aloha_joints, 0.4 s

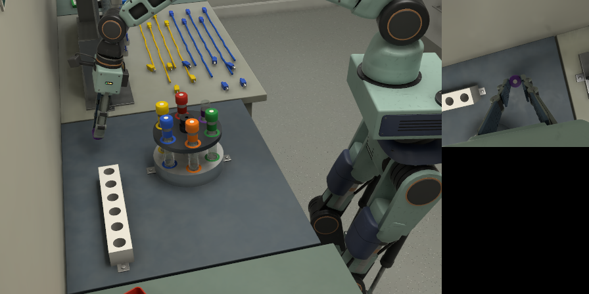R joints 8 64 7 60 -2 42 -17, 748 -35 71, 25 6 -97, 23 -97 0, 29. Torso joints 421. Camera 462 1125 853, -2 -80 -59, -100 3 -1
[0.143, 1.112, 0.128, 1.044, -0.042, 0.740, -0.303, 0.21, 0.421]

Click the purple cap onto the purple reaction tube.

[0.160, 0.839, 0.137, 1.318, -0.030, 0.747, -0.290, 0.00, 0.421]
